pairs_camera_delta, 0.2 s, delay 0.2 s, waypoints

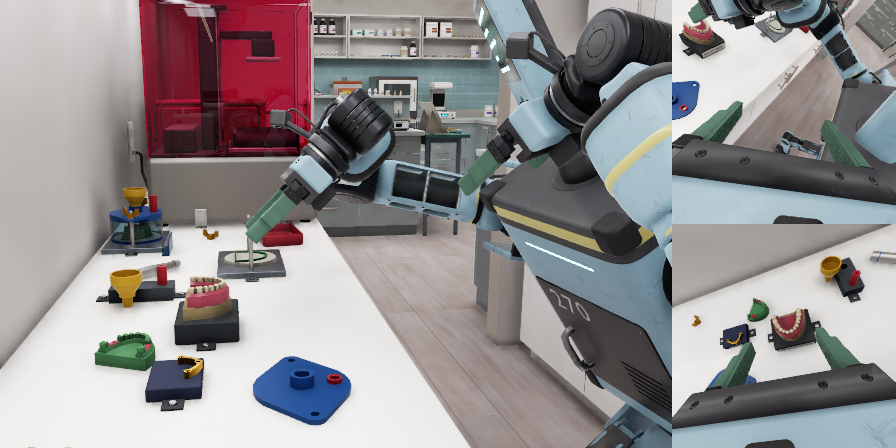R -111 6 901, -70 71 -3, -15 -11 98, 85. L 203 -65 783, -35 47 81, 80 -30 52, 110. Base. Camera 334, 0 -98 -20

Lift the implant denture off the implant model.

R: position x=-50 y=+31 z=-2 rotation rx=+3.4 ry=-2.0 rz=+9.7 | L: position x=+0 y=+0 z=+0 | base forward=+0 left=-1 turn_left=+0.0
